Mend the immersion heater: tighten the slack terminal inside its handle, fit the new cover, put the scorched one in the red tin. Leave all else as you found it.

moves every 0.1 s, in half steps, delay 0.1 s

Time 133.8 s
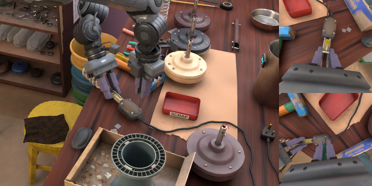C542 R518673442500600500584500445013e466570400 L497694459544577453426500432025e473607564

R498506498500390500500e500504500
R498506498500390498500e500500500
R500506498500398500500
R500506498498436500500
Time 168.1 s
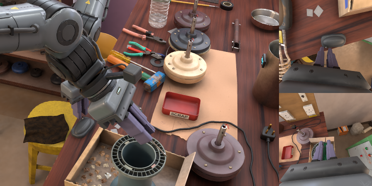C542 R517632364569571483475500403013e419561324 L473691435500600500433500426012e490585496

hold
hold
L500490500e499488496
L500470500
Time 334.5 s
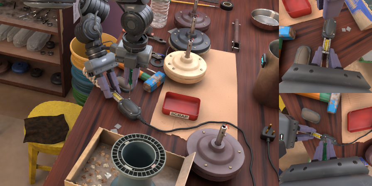C542 R509672452500600500590500457013e466574400 L497694460542577452425499434025e476603563

R498508500500608500500e501524494
R498508500500608500500e502514498
R498508500500608500500e500510498
R498508500500608500500e500502500
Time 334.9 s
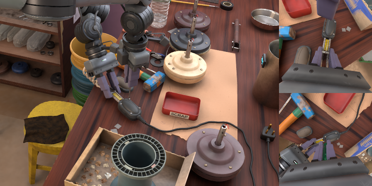C542 R509672452500600500530500405013e466577399 L497694460542577452425500434025e476603563

R498508500500608500500e502504500
R498508500500608498500e497506496
R498508500500608500500e500502500
R500508500500608500500e500504502
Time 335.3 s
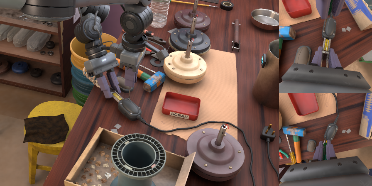C542 R509672452500600500451500413013e466577399 L497694460542577452425499434025e476603563

R500508500500608500500e500508500
R498508498500608500500e500502498
R500508498500608500500e500506498
R498508498500608500500e502506498
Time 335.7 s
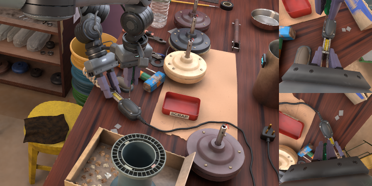C542 R509672452500600500406500466013e466577399 L497694460542577452425499434025e476603563

R498508498500608500500e502504498
R498508498500608500500e502506500
R498508498500608500500e502506500
R500508498500608500500e502504502
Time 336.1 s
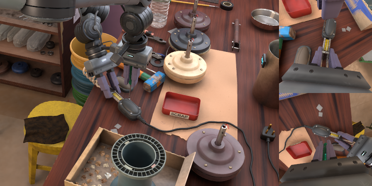C542 R509672452501600500416500554013e466577398 L497694460542577452425499434025e476602563

R500508498500608502500e503504504
R498508498500600500500e500502500
R498508498500564500500e502502500
Re500502500
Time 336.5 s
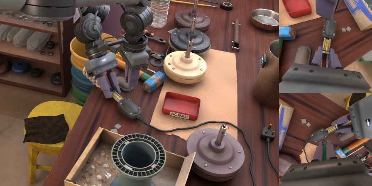C542 R510672452501600500465500594013e466577398 L497694460542577452425499434025e476603563

hold
hold
R498502500
R498496500498494500500
R498494500498456500500
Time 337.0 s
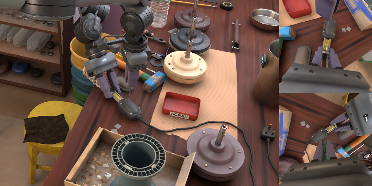C542 R509672452500600500468500595013e466577398 L497694460542577452425500434025e476603563

R500496500500416500500
R500498500500398500500
R500500500500394500500
R500500500500394500500e497464510
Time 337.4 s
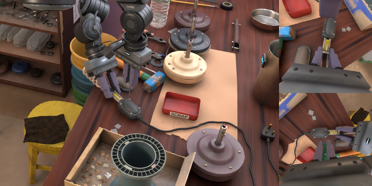C542 R509672452500600500413500549013e466571400 L497694460542577452425500434025e476603563

R500500500500394500500
R502498500500394500500e497480510
R500500500500396500500e500496500
R500500498500394500500e500498500
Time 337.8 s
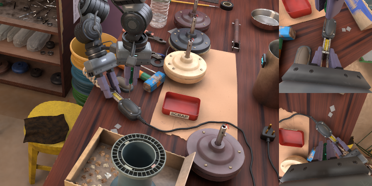C542 R509672452500600500405500470013e465567402 L497694460542577452425500434025e476603563

R500500500500394500500e500500500
R500500500500394500500e500502500
R500500500500394500500e500502500
R502500500500394500500e500498498
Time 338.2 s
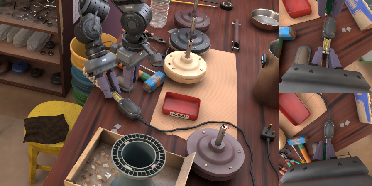C542 R509672452500600500457500410013e465567402 L497694460542577452425500434025e476603563

R500500500500394500500e500498500
R500498498500394500500e500498500
R500500500500394500500e500500498
R502500500500394500500e500500500
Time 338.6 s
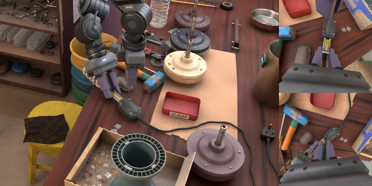C542 R509672452500600500536500407013e465566402 L497694460542577452425500434025e476603563

R500500500500394500500e500500500
R500500500500396500500e500498498
R500500498500394500500e500500500
R502500498500394500500e500498500
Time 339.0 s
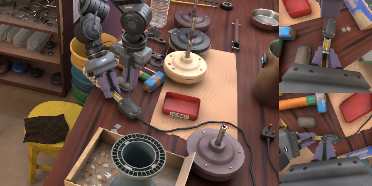C542 R509672451500600500593500463013e465566402 L497694460542577452425500434025e476603563

R502500500500394500500e500502502
R500500502500394500500e500500500
R500500500500402500500e500500500
R500506500500440500500
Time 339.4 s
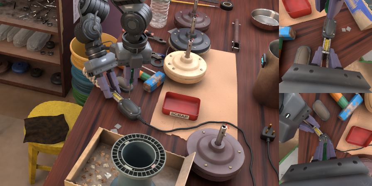C542 R509672452500600500595500532013e465566403 L497694460542577452425500434025e476603563

R500512500500486500500
R500510500500542500500
R500508500500586500500
R498508500500604500500
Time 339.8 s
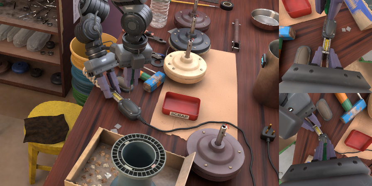C542 R509672452500600500599500517013e465569402 L497694460542577452425499434025e476603563

R498508500500608500500
R498508498502610500500
R498508498502610500500
R498508500500608500500e499528494
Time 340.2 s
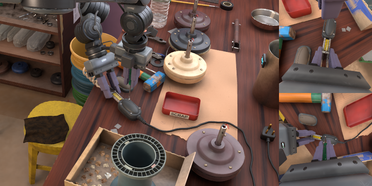C542 R509672452500600500580500440013e466576399 L497694460542577452425499434025e476603563

R498508500500608500500e502510500
R498508500500610500500e500500502
R498508500500610500500e500508500
R498508500500608500500e502508500
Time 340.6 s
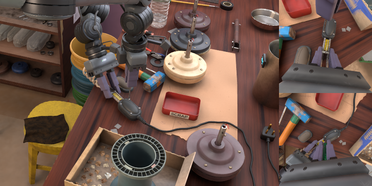C542 R509673452500600500521500402013e466577399 L497694460542577452425499434025e476603563

R498508500500608500500e500504500
R498508500500610500500e500508500
R498508500500610500500e500504500
R498508500500610500500e500502502
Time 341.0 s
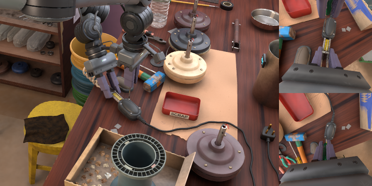C542 R509673452500600500443500418013e466578399 L497694460542577452425500434025e476603563

R498508500500608500500e500506500
R498508498500608500500e500506498
R500508498502608500500e501502496
R500508498500610500500e500506500
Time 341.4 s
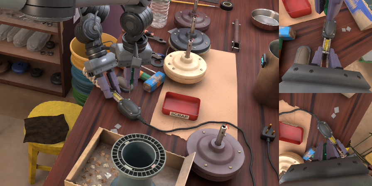C542 R509673452500600500401500485013e466577399 L497694460542577452425499434025e476603563

R498508500500610500500e502504502
R498508500500610500500e502502502
R498508498500608500500e502508500
R498508498500608500500e502506500
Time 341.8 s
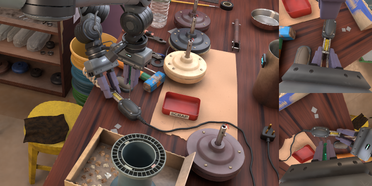C542 R510673452501600500428501570013e466577399 L497694460542577452425499434025e476603563

R498508498500602500500e500512498
R498508498500564502500e500512500
hold
R498508500500506500500
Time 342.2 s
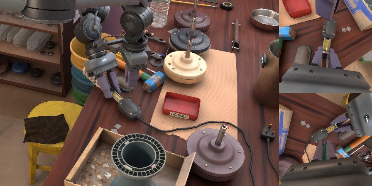C542 R510673452500600500468500595013e466578398 L497694460542577452425500434025e476603563

hold
hold
R498500498
R498496498500494500500e500490498
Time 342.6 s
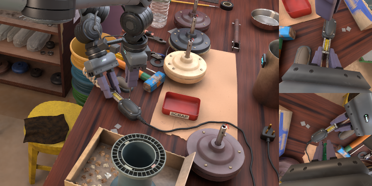C542 R509673452500600500469500595013e466578398 L497694460542577452425500434025e476603563

R500494500500456500500e501476504
R500496502500416500500
R500500500500398500500
R500500500500394500500e498466512
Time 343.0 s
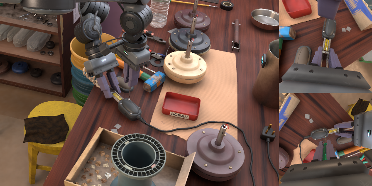C542 R509672452500600500425500566013e466573399 L497694460542577452425500434025e476603563

R500498502500394500500
R500498500500394500500
R500500498500394500500
R500500500500394500500e499492508
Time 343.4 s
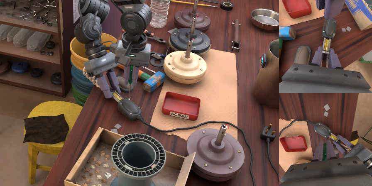C542 R509672452500600500401500489013e465566402 L497694460542577452425500434025e476603563

R500500502500394500500e502506498
R500502500500396500500e501508496
R502500498500396500500e500504500
R500500500500394500500e500500500
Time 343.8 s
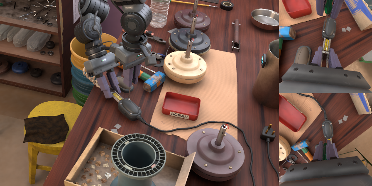C542 R509672452500600500439500421013e465567402 L497694460542577452425500434025e476603563

R500498500500394500500e500498500
R500500500500394500500e500498498
R500500500500394500500e500498498
R500500500500394500500e500498500
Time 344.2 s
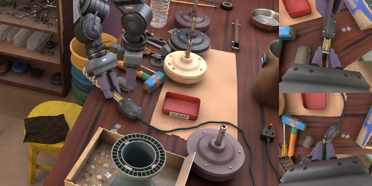C542 R509672452500600500516500401013e465567402 L497694460542577452425500434025e476603563

R502500500500394500500e500500500
R502500500500394500500e500500500
R500500498500394500500e500498498
R500500500500394500500e500500500
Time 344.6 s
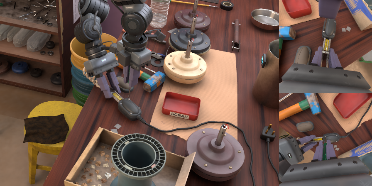C542 R509672452500600500577500436013e465567403 L497694460542577452425500434025e476603563

R502500500500394500500e500500500
R502500500500394500500e500496498
R500500500500394500500e500498498
R500500500500402500500
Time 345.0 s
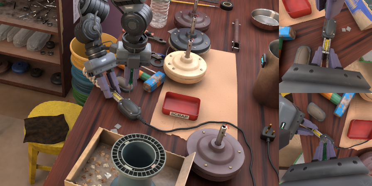C542 R509672452500600500597500522013e465566403 L497694460542577452425500434025e476603563

R502506500500438500500e500500502
R500512500500486500500
R500510500500542500500e504530485
R498508498500586500500e504544481
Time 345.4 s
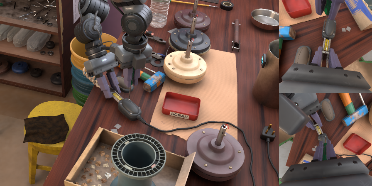C542 R509673452500600500591500542013e465567403 L497694460542577452425499434025e476603563

R498508498500606500500e504540483
R498508498500608500500e503530490
R498508500500610500500e503526494
R498508500500610500500
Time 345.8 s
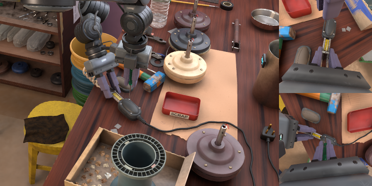C542 R509673452500600499590500457013e466575400 L497694460542577452425500434025e476603563

R498508500502608500500e503522492
R498508500502608500500e499516492
R498508500500610500500e500510500
R498508500500610500500e500500502
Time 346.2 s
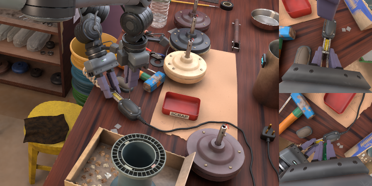C542 R509673452500600500541500409013e466577399 L497694460542577452425499434025e476603563

R498508500502610500500e501506496
R498508500500610500500e498510498
R498508500500608500500e502504502
R500508500500608500500e500504502
